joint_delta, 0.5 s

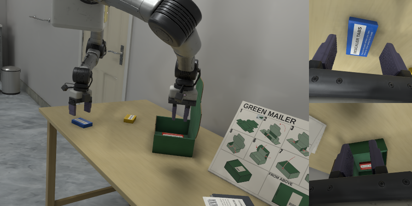R joints 74 52 -113 117 62 -64 -8, 385 -242 209, 0 0 -100, -99 13 0, 30. L joints -3 45 -95 123 -7 -79 52, -11 164 65, 0 0 -100, 68 73 0, 78. Torso joints 542. Base. Camera 159 -1278 542, 12 96 -27, 99 -9 11

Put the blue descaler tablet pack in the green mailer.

L509458516408523552490494 B500500500
